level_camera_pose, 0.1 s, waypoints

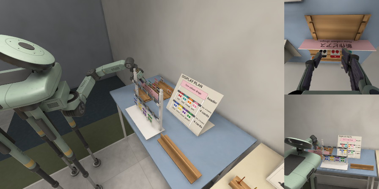R -13 608 1000, 46 87 19, -46 5 89, 59. Base. Camera 747, -4 60 80, 100 7 0
R497652500546587519454505589059 B500500500

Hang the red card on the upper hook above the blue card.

R507657507548585521454504589059
